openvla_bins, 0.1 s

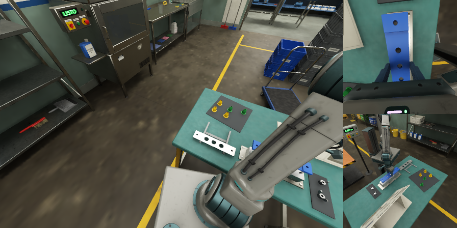R 523 198 583, 0 62 78, -49 68 -54, 54. Base. Camera 689, 0 -63 -78

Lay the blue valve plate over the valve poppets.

128 131 129 128 128 128 92 128 128 128
